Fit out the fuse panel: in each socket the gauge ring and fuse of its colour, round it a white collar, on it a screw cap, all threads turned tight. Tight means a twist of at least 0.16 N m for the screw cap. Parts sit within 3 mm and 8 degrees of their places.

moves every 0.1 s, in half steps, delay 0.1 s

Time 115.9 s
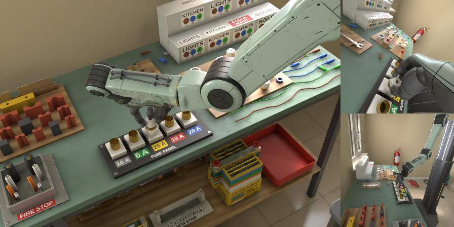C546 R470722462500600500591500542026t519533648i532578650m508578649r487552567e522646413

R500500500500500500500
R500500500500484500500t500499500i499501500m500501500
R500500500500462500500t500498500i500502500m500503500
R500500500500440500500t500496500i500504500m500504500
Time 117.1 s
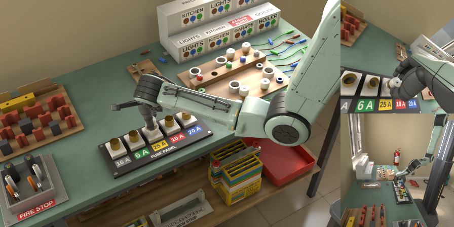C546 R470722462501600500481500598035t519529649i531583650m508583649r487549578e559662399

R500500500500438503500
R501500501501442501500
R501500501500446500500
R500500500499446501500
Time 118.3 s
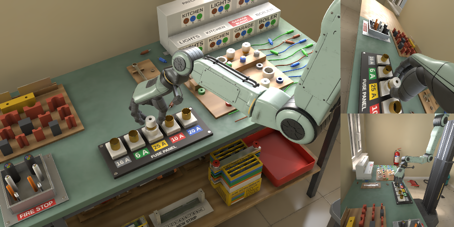C546 R470722462500600501401500511035t519529649i530583650m508583649r487549579e563662404

R500500503499434499500
R500500503500430500500
R500500500500426500500
R500500500499422499500
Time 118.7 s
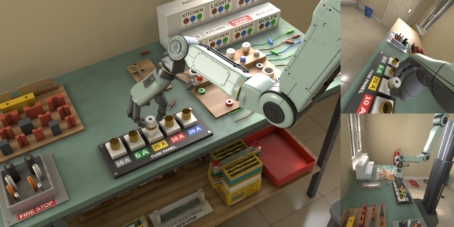C546 R470722462499600501409500459035t519529649i530583650m508583649r487549579e554659415

R500500500499416499500
R499500501499412499500
R499500501500412497500
R500498500500414497500
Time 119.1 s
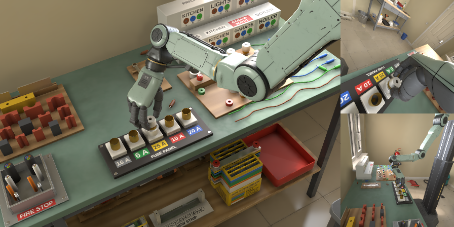C546 R470722462499600501452500412035t519529649i530583650m508583649r487549579e539649430

R501498499500418497500
R500498500500432497500
R500498500500452497500
R501498499500476497500
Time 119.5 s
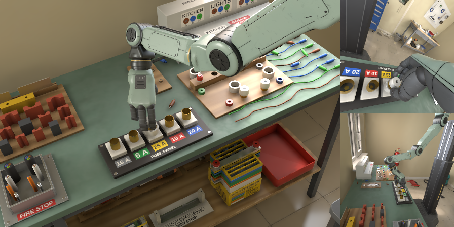C546 R470722462499600500501500400035t519529649i530583650m508583649r487549579e525638438

hold
hold
hold
Rt500502500i500497499m501499500
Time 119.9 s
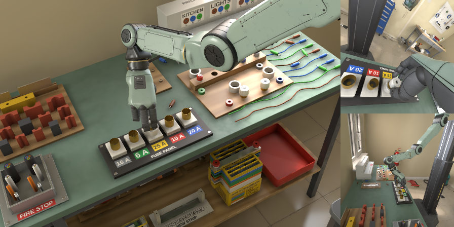C546 R470721462500600500504500400035t519529649i530583650m508583649r487549579e524637438

Rt500505500i500494499m501496500
Ri500495500
R500500500500504500500t500501500i500497500m500496500
R500500500500518500500t500499500i500502500m500496500
R501502501500538500500t500505499i500498500m499499500
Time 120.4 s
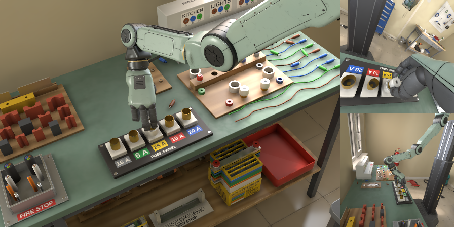C546 R470721462500600500501500400029t519531649i531579650m509579650r487549579e526639438

R501502501500562500500t501514497i499494499m499496498r500500497
R501502501501580501500t502520495i499490498m499493497
R501500499501586501500t503519495i499490497m500491497r500500496
R501500499500588500500t503519495i499488497m500491497r500500497
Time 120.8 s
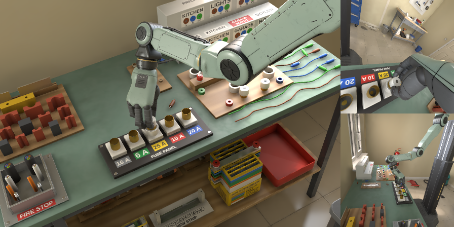C546 R470722462501600500453501412025t519535648i531579650m508578649r487549577e540650429

R501502499500588500500r500500497
R501502499501586501500i498489497r500500497
R501500499501582501500r500501497
R501500499501576501500
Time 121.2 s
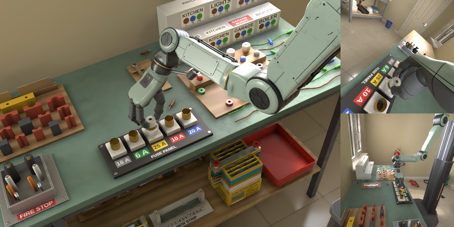C546 R470722462501600500409501459024t518534648i531578650m508578649r487549573e555659414

R500502500501570501500t504520494r500501497
R499502499501566501500
R500500497501562501500r500501497
R500500500501558501500
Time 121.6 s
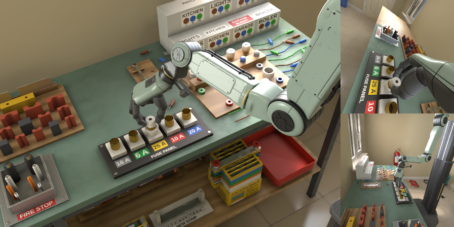C546 R470722462500600499401500511024t519534648i531578650m508578649r487550569e564662403

R499502499503554500500
R499500499503552500500
R499500499501550499500
R499502499500550500500
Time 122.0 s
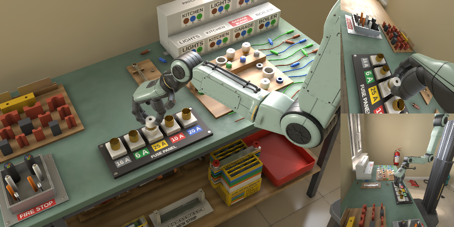C546 R471722462500600500414500550024t519534648i531578650m508577649r487551568e567663398

R500500500500552500500
R500500500501552499500
R497500500501552499500
R497500500501554499500
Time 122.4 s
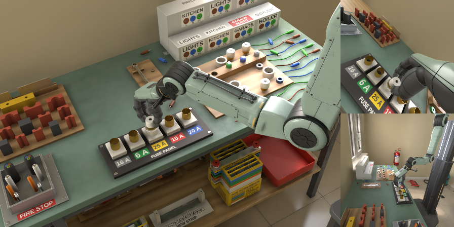C546 R471722462500600500440500580024t519534648i531578650m508577649r487551568e566663397

R499500499500558500500
R497500500500560500500
R499502501500564497500
R497500500500570497500
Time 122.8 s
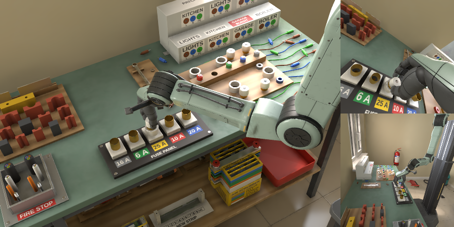C546 R470722462499600500480500598024t519534648i531578650m508577649r487551568e559662399

R497500500499574499500
R499502501499578499500
R499500501499584499500
R499500501499586499500
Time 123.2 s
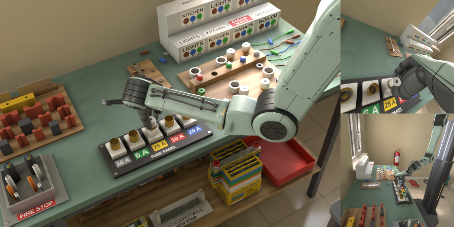C546 R470722462499600500537500593024t519534648i531578650m508577649r487551568e542657404

R499502501500584497500
R499500501497578497500
R499500501497562497500
R500500503499542499500
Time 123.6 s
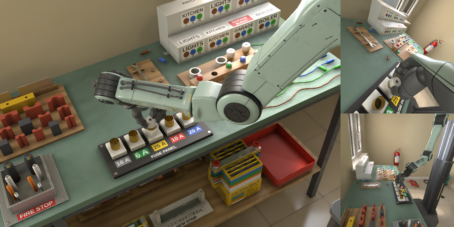C546 R470722462499600501583500555024t518534648i531578650m508577649r487551568e525648411

R501500501499522499500
Rt506520494i498489496r500501499
R501500501497500500500
hold
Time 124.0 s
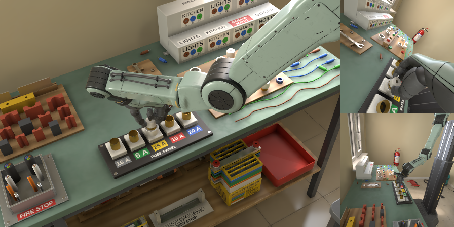C546 R470722462500600501590500543024t519534648i531578650m508577649r487552567e522646413

hold
Rt503512497i499493498m500496498
Rt500502500i500499500m500499500
Rt500499500i500501500m500501500
R499500501500498500500
R499500501500480500500i500501500m500501500
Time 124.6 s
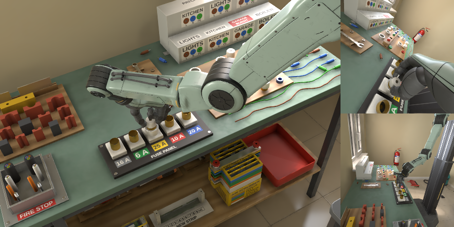C546 R470722462500600500590500543028t519532649i531579650m508578649r487552567e522646413

R500500500500458500500t501500500i500501500m500501500
R501500499500436500500t500497500i500503500m500503500
R501500499500422500500m500503500
R501500499500418500500m500503500
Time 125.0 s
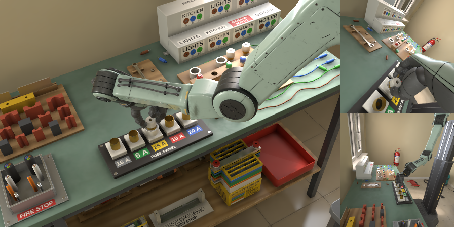C546 R470722462500600500568500573032t520530649i531581650m508581650r487552567e535654407

R501502499500416500500m500501500r500498505
R501502499501416501500i500501500r500498506
R503500500501422501500r500499506
R501500501500428503500r500499507
